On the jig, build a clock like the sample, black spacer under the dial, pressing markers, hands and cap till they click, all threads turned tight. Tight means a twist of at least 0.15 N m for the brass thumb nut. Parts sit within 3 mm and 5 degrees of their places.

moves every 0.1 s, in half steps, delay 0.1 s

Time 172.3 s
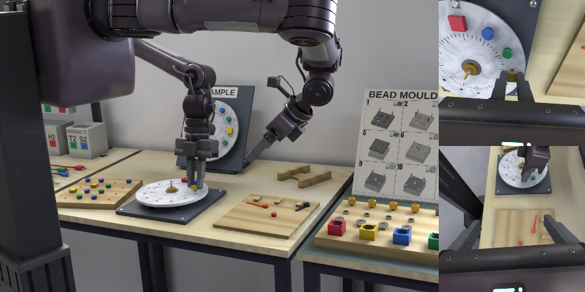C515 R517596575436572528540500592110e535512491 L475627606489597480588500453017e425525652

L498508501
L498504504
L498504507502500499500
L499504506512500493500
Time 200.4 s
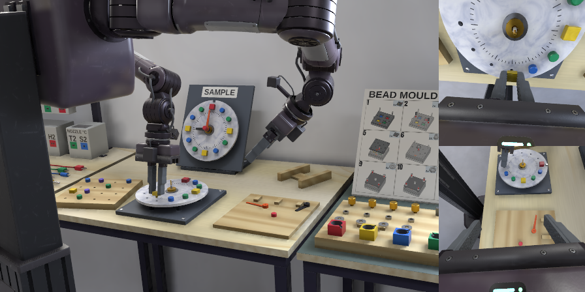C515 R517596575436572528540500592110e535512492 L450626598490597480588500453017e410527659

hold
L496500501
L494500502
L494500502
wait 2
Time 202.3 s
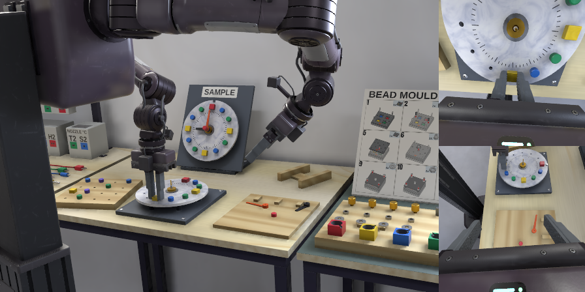C515 R517596575436572528540500592110e535512492 L450630598498600498588500453017e414529656

hold
L497510500
L497520500
L497522500
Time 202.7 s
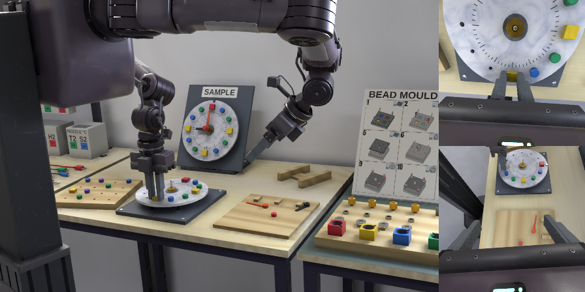C515 R516596575436572528540500592110e535512492 L450630598500600500588501453017e415530655

L498518501
L498512501
L498504501499500498511
L498502501
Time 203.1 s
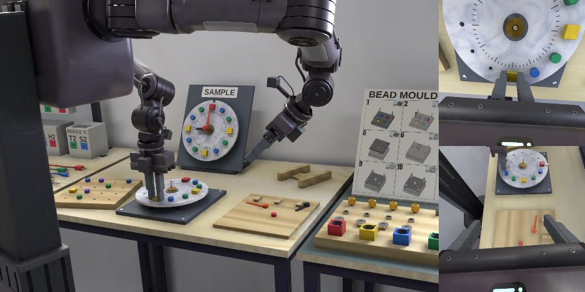C515 R517596575436572528540500592110e535512492 L450630598500600500588500453017e415530655

L498500501
hold
hold
L497500500
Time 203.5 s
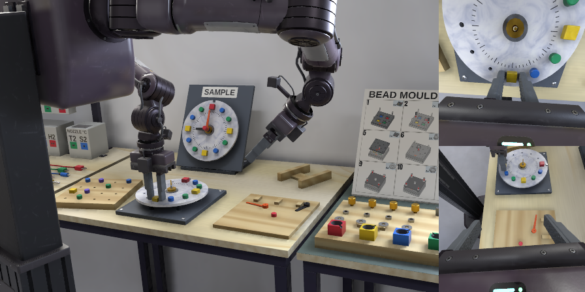C515 R517596575436572528540500592110e535512492 L450630598500600500588500453028e415530656

hold
hold
hold
L497484500
L494472502500498500500
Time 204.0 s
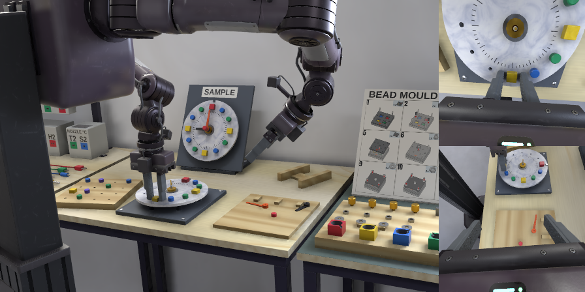C515 R517596575436572528540500592110e535512491 L450629598500600500588500453028e415529656

L478472521500494500500
L460476543500488500500
L441482564500476500500e417466534
L428490577500466500500
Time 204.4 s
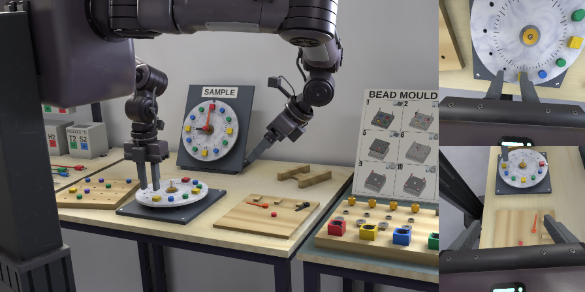C515 R517596575436572528540500592110e535512492 L442624606500600500593500463028e403524662

L419496587500456500500
L414500594500450500500
L412504595500448500500
L414508591500450500500
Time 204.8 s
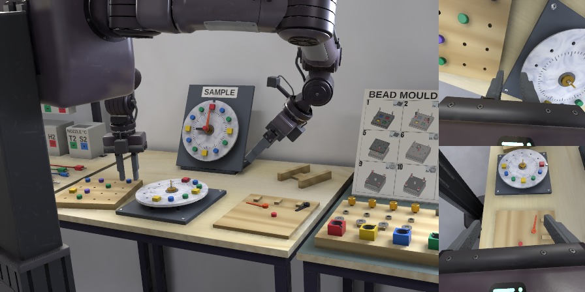C515 R516596575436572528540500592110e535512492 L424624627500600500600500498028e371517664

L422512585500458500500
L433514573500468500500
L451520553501478502500
L468524534501488502500
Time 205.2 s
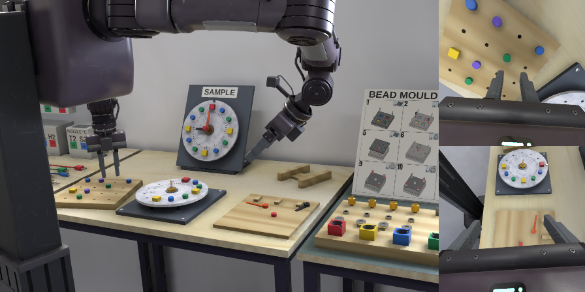C515 R516596575436572528540500592110e535512492 L410627643500600499597500524028e351513658

L486514517
L495504504
hold
L497498497
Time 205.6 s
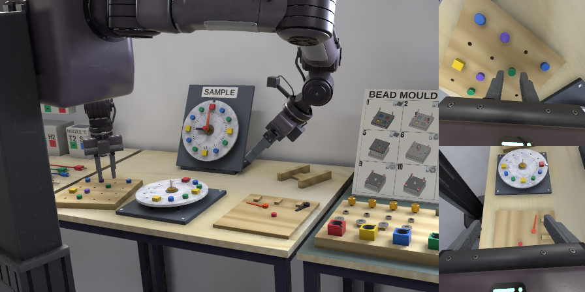C515 R517596575436572527540500592110e535512492 L408629646500600500597500526028e350513657

L497500497
L499514498
L499528498e522508511
L499528498e520504512
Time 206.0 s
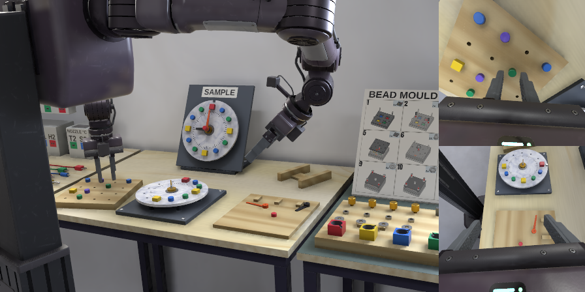C515 R516596575436572528540500592110e535512492 L408633645499600500597501526028e352514658

L502518499
L499510498
L497502497
hold
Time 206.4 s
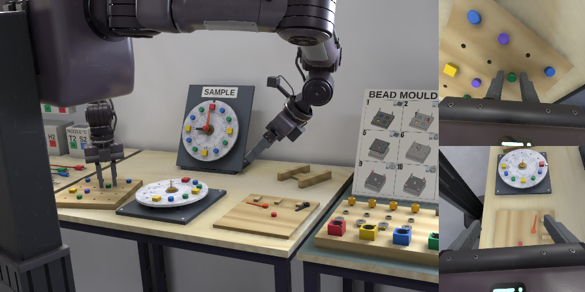C515 R517596575436572528540500592110e535512492 L408635645500600500597501526028e354515659

L499498498502498499472
hold
L499500498500500500500
hold
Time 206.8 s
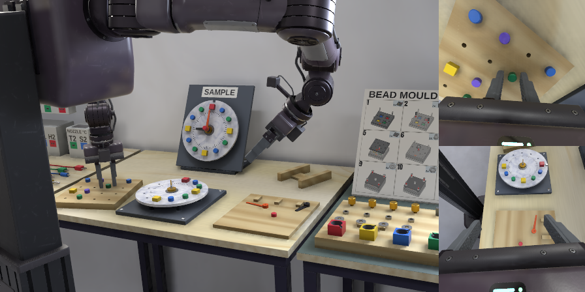C515 R516596575436572528540500592110e535512492 L408635645500600500596500526022e354514659

hold
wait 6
L500498497
hold
hold
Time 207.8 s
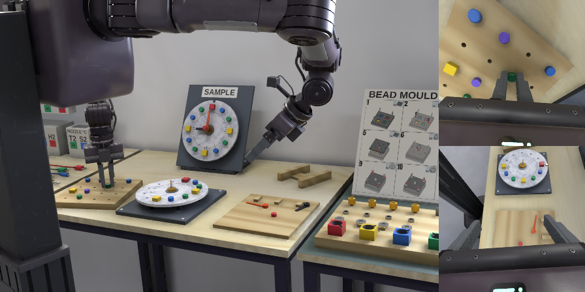C515 R517596575436572528540500592110e535512492 L408635645500600500597500526014e354515659

hold
L499486498
L500470497
L508458488498506501500
L519454476496514501500
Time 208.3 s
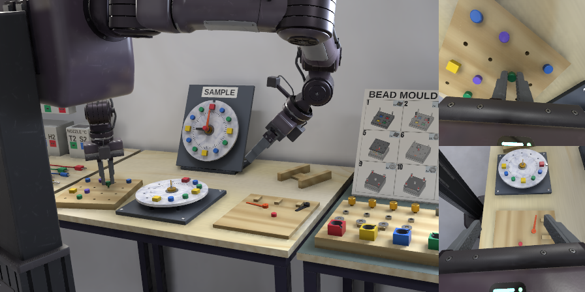C515 R516596575436572528540500592110e535512492 L409631645500600500597500526014e352513658

L537458454493524504500
L555464434491534505500
L568474421488544505500e602510536
L574482414484550503500
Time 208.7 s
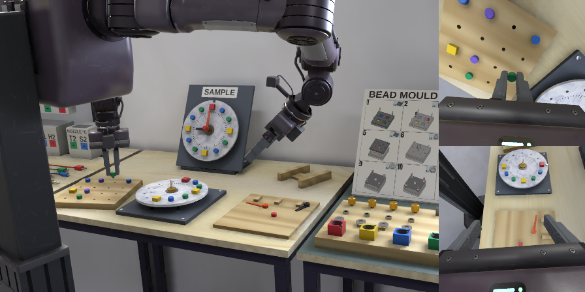C515 R516596575436572528540500592110e535512492 L418622633497600494600503504014e366514663

L574492411483550501500
L573500412483548501500
L565508418486542499500
L555514432487532497500
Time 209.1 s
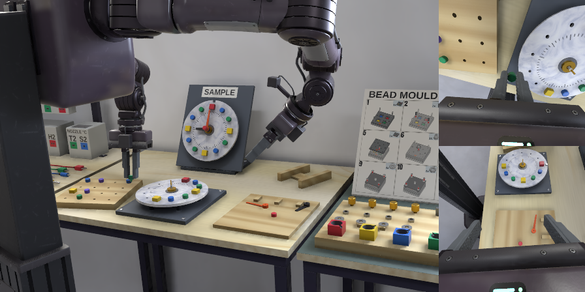C515 R517596575436572528540500592110e535512492 L435621614491598484594503466014e392520665

L539522453492520499500e568522485
L523524471496512498500e547516488
L510516487
hold
